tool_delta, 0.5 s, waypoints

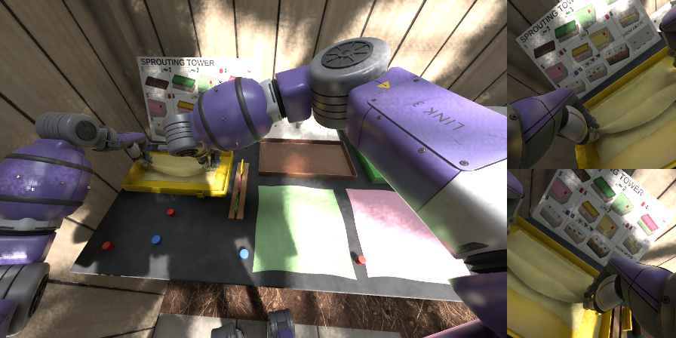R -147 420 356, -1 100 -5, 7 5 100, 0, tips 15 36 126, 21 51 126, 3 50 127, -13 47 122. L -352 419 372, 0 100 -5, -7 -5 -100, 0, tips 15 -37 125, 22 -50 125, 4 -48 126, -13 -47 122. Base. Camera 481, 0 78 63, 100 0 0

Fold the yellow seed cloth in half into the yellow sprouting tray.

R499494509501500500500t501516495i499492497m501494497r500500500 L500507509499500500501t501485495i499506498m500504498r500500500 B500500500
